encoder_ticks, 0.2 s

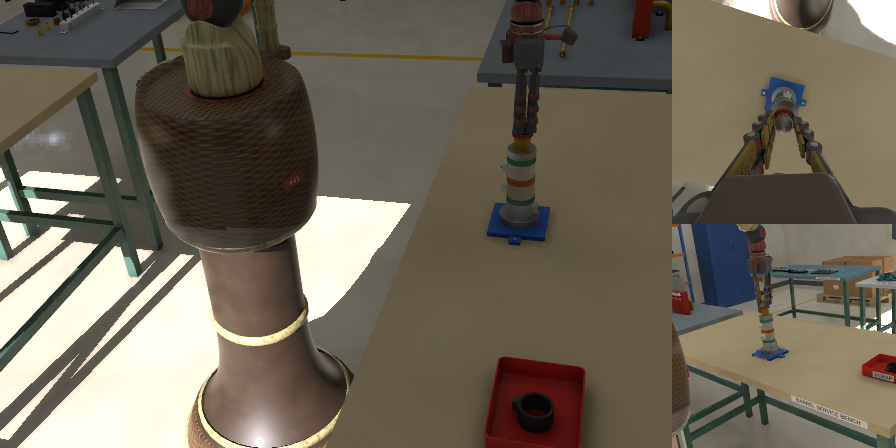R joints -28 25 31 80 0 44 166, 585 292 250, 0 0 -100, -66 75 0, 30. Torso joints 426. Base. Camera 1309 -980 978, -59 59 -55, 74 66 -9
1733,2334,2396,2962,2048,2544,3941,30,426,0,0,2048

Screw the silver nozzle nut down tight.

1731,2332,2398,2964,2042,2540,3856,40,426,0,0,2048
